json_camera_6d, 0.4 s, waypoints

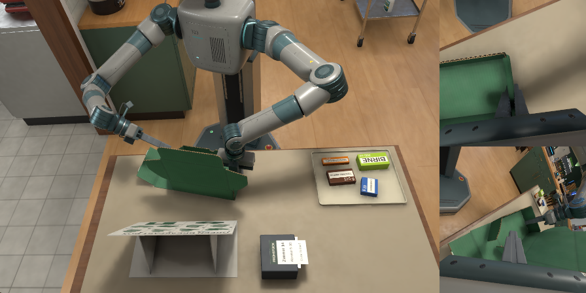R -201 5 1323, 84 42 33, 35 4 -94, 0. L 69 134 1325, 9 64 76, 96 13 -23, 9. Base. Camera 1138, -10 -63 -77
{"right": {"position": [-0.201, 0.005, 1.323], "rotation": [0.409, -0.906, 0.110, 0.347, 0.043, -0.937], "gripper": 0.000}, "left": {"position": [0.069, 0.134, 1.325], "rotation": [0.245, -0.758, 0.605, 0.965, 0.131, -0.227], "gripper": 0.009}, "base": [0.000, 0.000, 0.000]}

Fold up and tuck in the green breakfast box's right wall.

{"right": {"position": [-0.220, -0.013, 1.351], "rotation": [0.434, -0.802, -0.410, 0.104, 0.497, -0.861], "gripper": 0.000}, "left": {"position": [0.071, 0.138, 1.329], "rotation": [0.240, -0.766, 0.596, 0.966, 0.127, -0.225], "gripper": 0.000}, "base": [0.000, 0.000, 0.000]}
